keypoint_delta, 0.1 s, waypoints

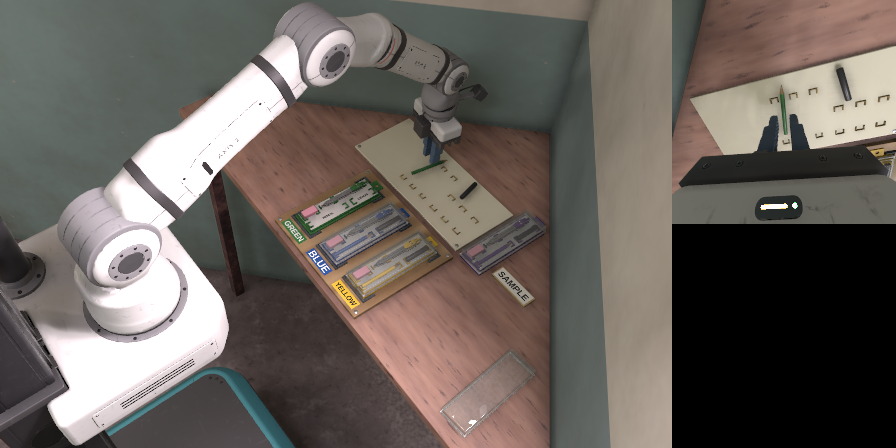R 199 1101 1024, -1 100 0, 44 0 -90, 16. Base. Camera 1151, 0 80 61, 100 0 0

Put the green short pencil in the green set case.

R503503502501500500501500500 B499500500
